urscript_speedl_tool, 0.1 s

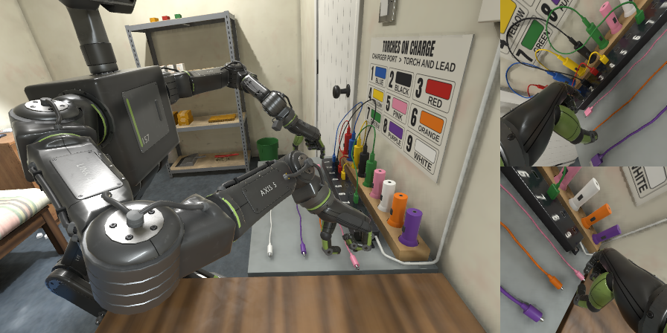R 157 417 385, 0 97 -26, 100 2 8, 13, tips 17 26 106, 17 65 108, 6 43 75, -10 41 66, -21 39 59. L 167 380 807, 6 99 15, -97 2 23, 48, tips 15 -3 124, 15 -90 125, 6 -43 74, -10 -40 66, -22 -39 60. Base. Camera 1241, -5 44 90, 99 11 0

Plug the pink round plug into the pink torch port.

speedl(in_tool([-0.012, 0.027, 0.017, 0.02, -0.04, 0.26]), a=5) # right
rq_move(238) # right
set_thumb([-0.010, 0.039, -0.023]) # right
set_index([0.011, -0.058, -0.030]) # right
set_middle([0.000, -0.001, -0.023]) # right
set_ring([0.001, -0.004, -0.010]) # right
set_little([-0.003, 0.001, -0.010]) # right
speedl(in_tool([-0.026, 0.019, 0.027, -0.16, -0.17, 0.37]), a=5) # left
rq_move(127) # left
set_thumb([0.000, 0.000, 0.000]) # left
set_index([0.000, 0.000, 0.000]) # left
set_middle([0.000, 0.000, 0.000]) # left
set_ring([0.000, 0.000, 0.000]) # left
set_little([0.000, 0.000, 0.000]) # left
set_base([0.000, 0.000, 0.00])
